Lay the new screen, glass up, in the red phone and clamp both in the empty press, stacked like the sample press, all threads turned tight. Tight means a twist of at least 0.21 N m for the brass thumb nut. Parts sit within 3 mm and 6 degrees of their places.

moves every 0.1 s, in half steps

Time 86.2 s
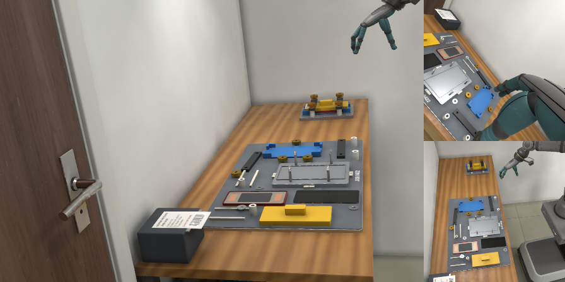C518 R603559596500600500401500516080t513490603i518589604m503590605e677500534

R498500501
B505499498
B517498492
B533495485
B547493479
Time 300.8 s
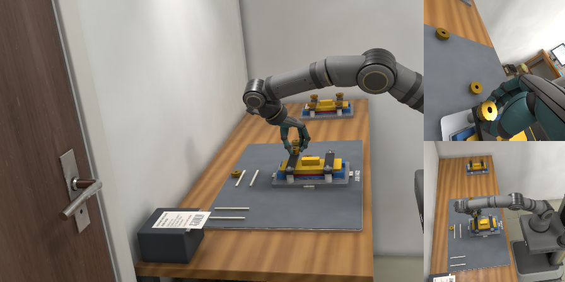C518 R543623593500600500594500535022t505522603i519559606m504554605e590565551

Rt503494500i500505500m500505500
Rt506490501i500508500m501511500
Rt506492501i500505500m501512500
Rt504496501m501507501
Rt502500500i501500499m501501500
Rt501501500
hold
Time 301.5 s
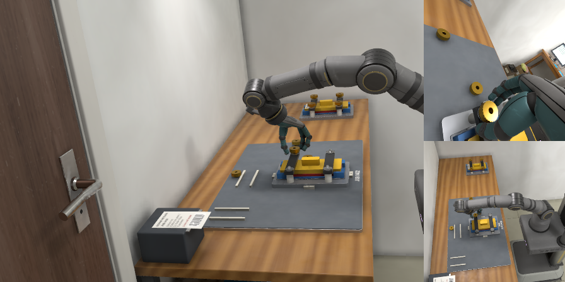C518 R543623593500600500594500535039t512513604i520565605m505566605e590565551

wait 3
R501496502
R501478502500498500500
R503458503500490500500
R505456507500468500500
R508466509500442500500
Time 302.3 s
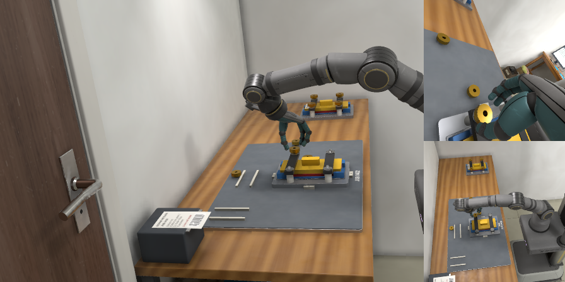C518 R543619594500600500592500539038t512514604i520565605m505565605e592563550

R512482512500418500500
R515492515500404500500
R516496517500398500500
R516498517500396500500
R514498518500396500500
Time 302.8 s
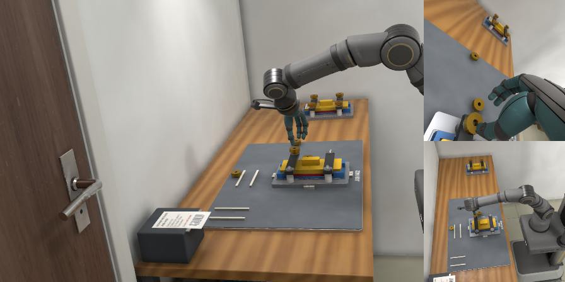C518 R546616597500600499554500584038t512514604i520565605m505565605e605550546

R515500515500396500500
R515500515500394500500
R515500515501394502500
R514504518501394502500
R514508518501396502500
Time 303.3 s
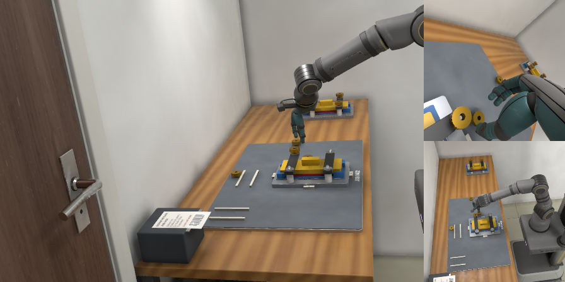C518 R549616599500600500494500600038t512514604i520565605m505565605e623541548

R514516518500396500500
R515520515500398500500
R513520516500404500500
R513518516501414502500
R512514517501422502500
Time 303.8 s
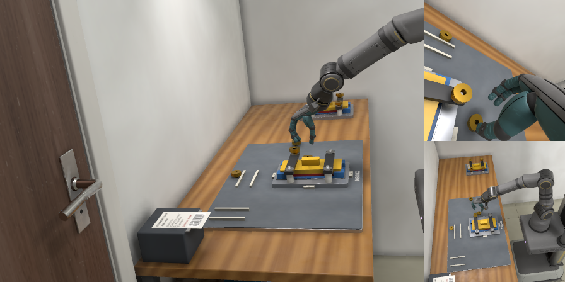C518 R552620602501600499429502570038t512514604i520565605m505565605e633539551

R512514517503426501500
R509514516503428501500
R505512513502440504500
R501508508502454504500
R500504504501472502500
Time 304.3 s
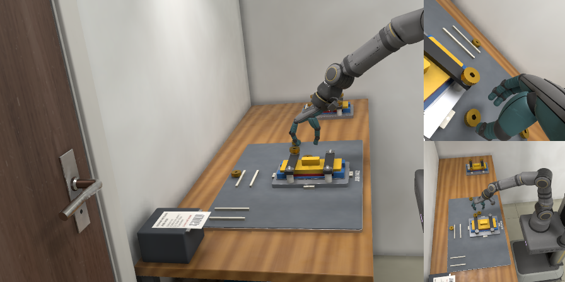C518 R554623605500600500406500534038t512514604i520565605m505565605e631539554

R499502503500484500500
hold
hold
hold
hold
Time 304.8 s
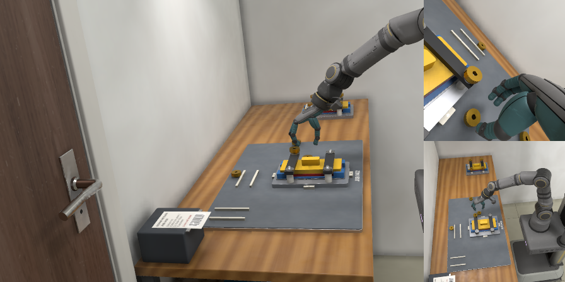C518 R554623605500600500404500527038t512514604i520565605m505565605e630539555

R500516500
R499532498501498502500
R499552498
R497560499
R498556501
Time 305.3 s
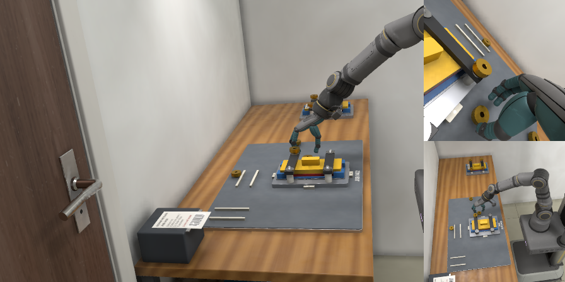C518 R553631605500600500404500526038t512514604i520565605m505565605e628540556

R501544502
R500528500
hold
hold
hold
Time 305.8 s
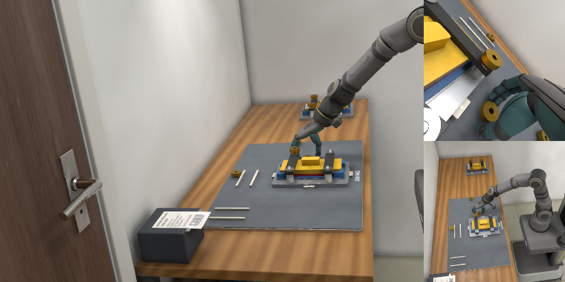C518 R553635605500600500404500526038t512514604i520565605m505565605e625541558

hold
Rt501502500i500498500m500498500
Rt501505500i500496500m500496500
hold
Rt500504500i500496500m500496500
Rt500504500i500496500m500496500
Ri500496500m500496500
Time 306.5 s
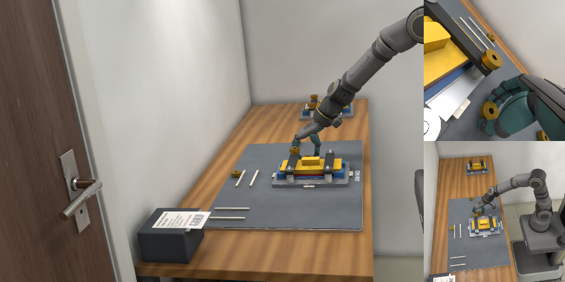C518 R553635605500600500404499526027t513520604i520559605m505559605e625541558

Rt500503500i500496500m500496500
Rt500499500i500496500m500498500
Ri500496500m500501500
Rt500505499i499500500m500499500
Rt501511498i499499500m500496499
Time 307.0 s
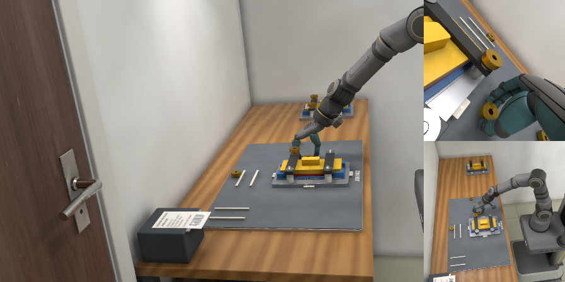C518 R553635605500600500404499526024t513520604i520556605m505558605e625541558

Rt501510498m500497499
R500498500t500506499i500498499
R500484500500498500500t500506499i500497499m500496499
R502468499500492500500t500508499i500496499
R506452493500474500500t500508498
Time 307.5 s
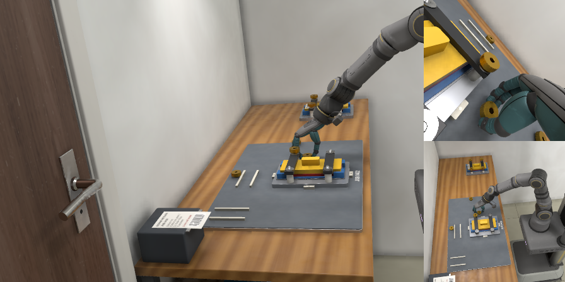C518 R554633605499600500403499524023t513522604i520557605m505557605e626541557

R510446487500450500500t501510498i499495499m500494498
R516444480499426498500t501511498i499494499m500493498
R520448476499408498500t501512497
R523456473500398500500t501513496i499493498m500493497
R522466471500392500500t501514496
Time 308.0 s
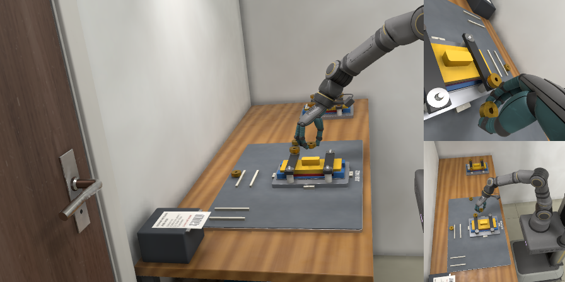C518 R556624601500600501402500480022t513522604i520556605m506557605e628540558

R522476471498390501500
R522480471498390501500m499493498
R524482470497390499500
R522482471500392500500
R522484471500392500500
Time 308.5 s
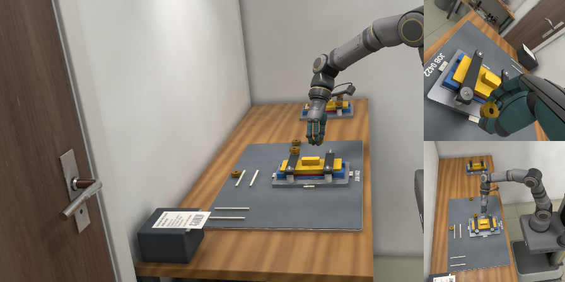C518 R561619595499600500446500416022t513522604i520556605m505556605e622544564

R522488471500392500500
R522492469499392498500
R522494471499392498500
R521496472499400498500
R518498477500412500500
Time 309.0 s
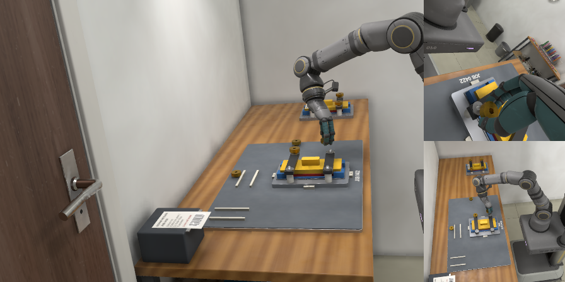C518 R566618589500600500514500401022t513522604i520556605m505556605e616547566

R514500481500432500500
R510504487500450500500
R505504491500470500500
R503504497500484500500
hold
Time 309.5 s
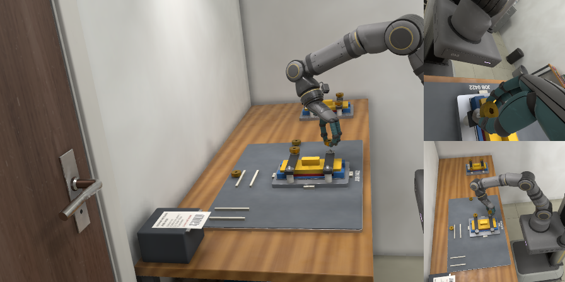C518 R567618587499600500541500409022t513522604i520556605m505556605e614548566

hold
hold
R500502500499500498500
R500506500501500497500
R500510500
R500512500
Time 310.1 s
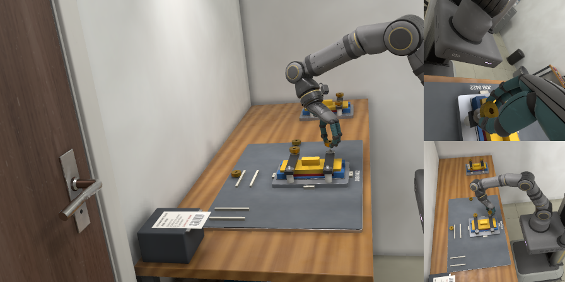C518 R567619587500600500542500409022t513522604i520556605m505556605e613548566

R500514500
R500514500
R500514500
R500512500
hold
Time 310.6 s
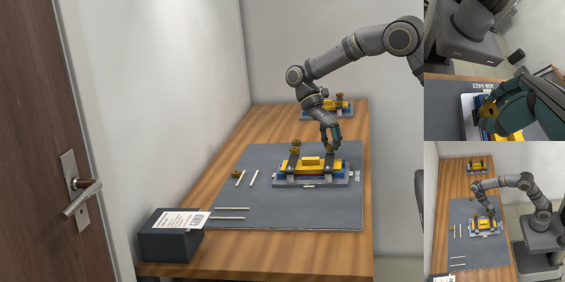C518 R567622587500600501542500409022t513522604i520556605m505556605e613549566

hold
hold
R500504500500522500500
R500504500500548500500
R500504500500582500500
R500504500500610500500
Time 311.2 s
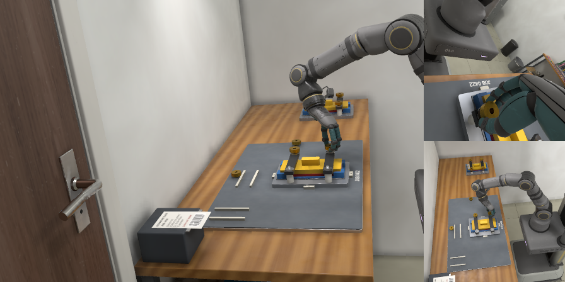C518 R567622587500600501524501403021t513521604i520555605m505556605e615547566

R500504500500630500500
R500502500500640500500
R500502500498642501500
R501502502498642501500
R501504502498644501500
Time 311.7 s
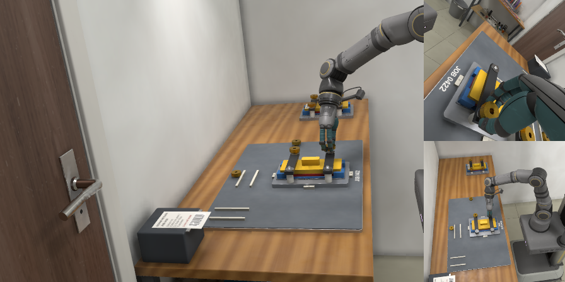C518 R567622586501600501449501414021t512521604i520555605m505556605e628541559

R501504502500644500500
R501504502500644500500
R501504502500642500500
R501504502501634502500
R501502502501626502500
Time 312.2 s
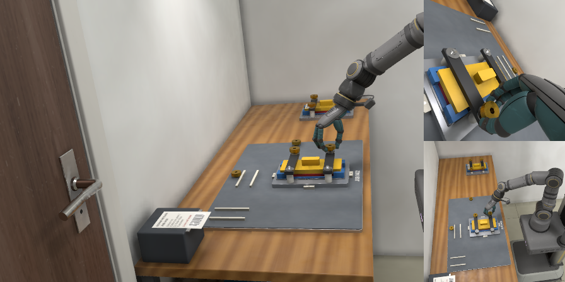C518 R567622586502600500400502500021t512522604i520556605m505557605e645538546

R501502502502618504500
R500502500502614504500e486512406
R500502500502612504500
R500502500501618502500
R501502502502626499500
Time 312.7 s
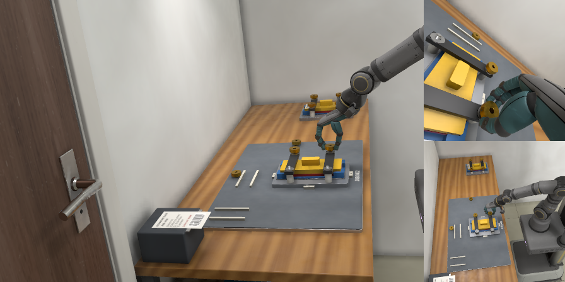C518 R567622586500600500427500569021t512523604i520556605m505557605e644540529

R501504502501634497500
R502506504501638497500e373584387
R502506504501642497500
R501506502502642499500
R501506502500642500500
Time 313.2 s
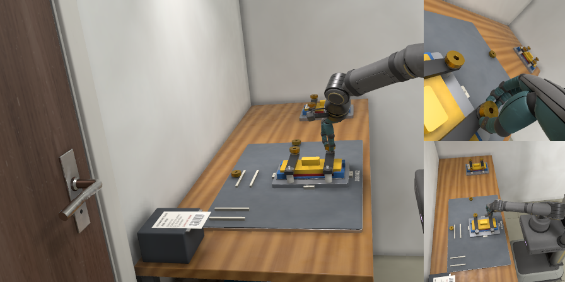C518 R567622587500600500499500600021t513522604i520557605m505557605e622555508

R503506501500640500500
R503506501500630500500
R503504501499614498500
R503504501499582498500
hold
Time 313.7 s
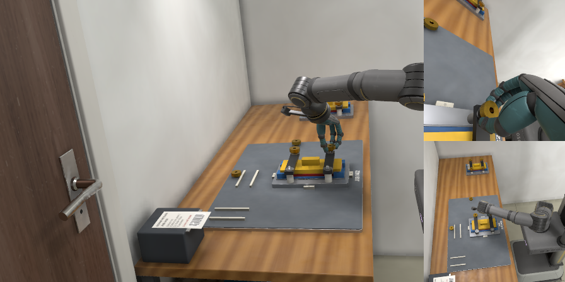C518 R567622587501600501579499561021t513522604i520556605m505556605e601568511

hold
R502504499498506501500
hold
hold
Rt501512498i499494499m501495499
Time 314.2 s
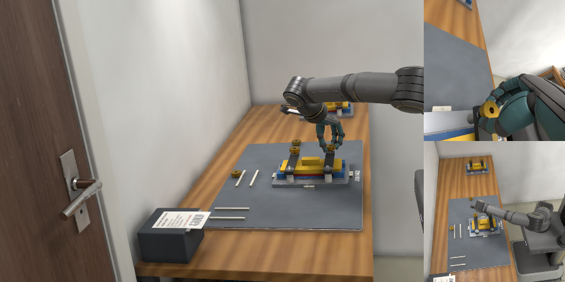C518 R567622587501600500585499553021t513522604i520556605m505556605e599569513

R502504499500496500500t500505499i499498499m500498499
R502504499500482500500t500499500i500501500m499500500
R500504500500460500500m499501500
R500502500498426501500t500499500i500502500m500502500
R501498502498394501500t500498500i500502500m500503500
